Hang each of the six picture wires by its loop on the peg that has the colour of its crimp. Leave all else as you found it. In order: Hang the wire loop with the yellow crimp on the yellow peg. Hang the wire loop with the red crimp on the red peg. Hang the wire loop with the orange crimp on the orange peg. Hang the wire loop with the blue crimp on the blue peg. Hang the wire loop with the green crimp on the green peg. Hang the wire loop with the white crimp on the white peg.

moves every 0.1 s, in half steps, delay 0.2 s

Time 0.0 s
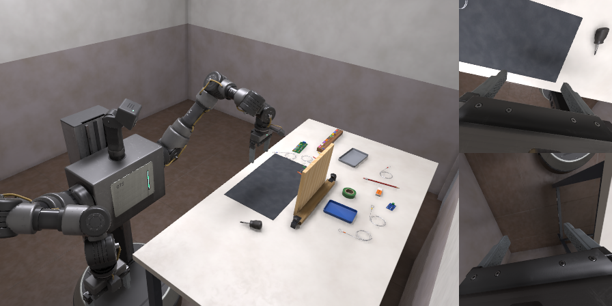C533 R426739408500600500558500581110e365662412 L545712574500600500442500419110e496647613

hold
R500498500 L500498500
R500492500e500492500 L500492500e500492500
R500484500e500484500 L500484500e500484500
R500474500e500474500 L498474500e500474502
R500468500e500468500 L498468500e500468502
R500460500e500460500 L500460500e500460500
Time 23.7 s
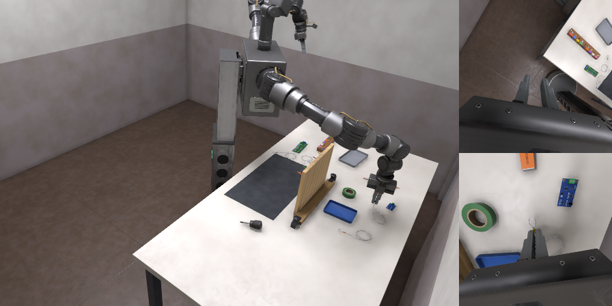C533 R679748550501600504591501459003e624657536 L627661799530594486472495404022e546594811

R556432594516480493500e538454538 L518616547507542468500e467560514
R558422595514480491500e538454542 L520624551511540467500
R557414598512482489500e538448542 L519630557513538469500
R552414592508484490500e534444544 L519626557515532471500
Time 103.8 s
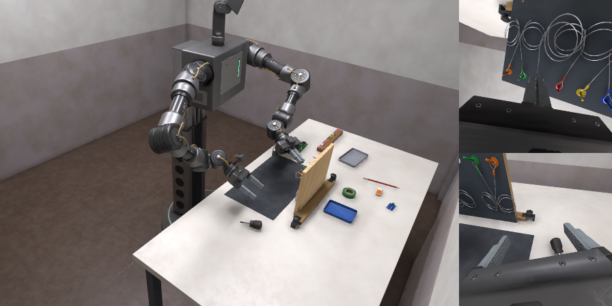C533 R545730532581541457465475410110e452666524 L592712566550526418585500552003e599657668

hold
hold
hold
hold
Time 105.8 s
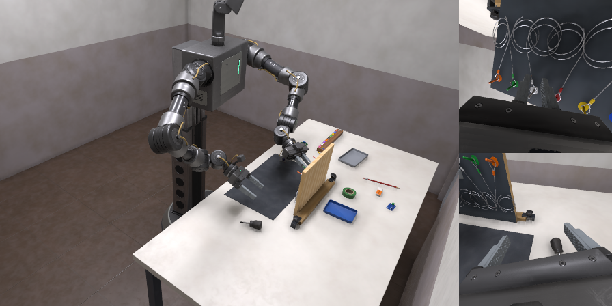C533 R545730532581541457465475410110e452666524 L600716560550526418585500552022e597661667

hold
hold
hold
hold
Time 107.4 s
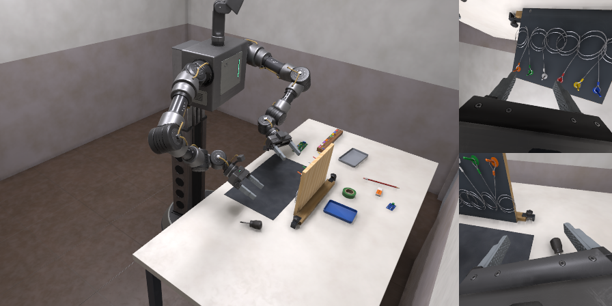C533 R545730532581541457465475410110e452666524 L582710574551526418585500553083e599655668

hold
hold
hold
hold
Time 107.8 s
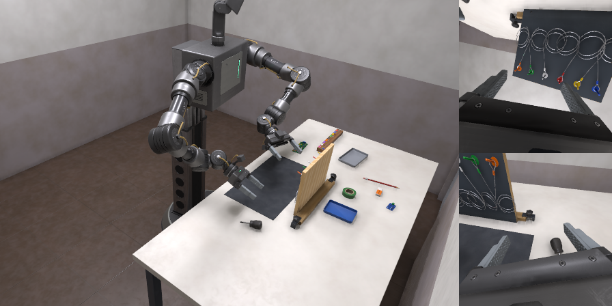C533 R545730532581541457465475410110e452666524 L581710574551526418585500553110e599655667

hold
hold
hold
hold
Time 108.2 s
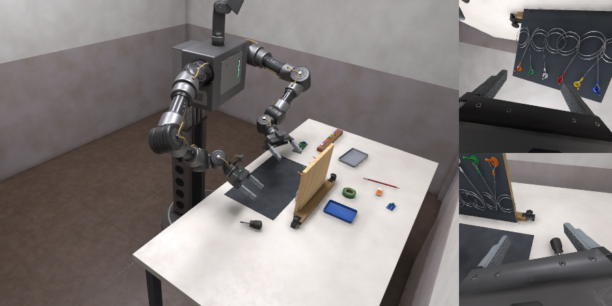C533 R545730532581541457465475410110e452666524 L581710574551526418585500553110e599655667

hold
hold
hold
hold
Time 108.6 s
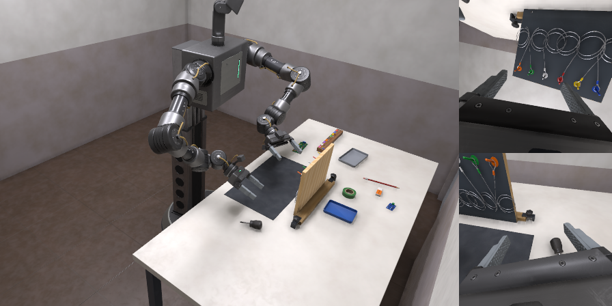C533 R545730532581541457465475410110e452666524 L581710574551526418585500553110e599655667

done
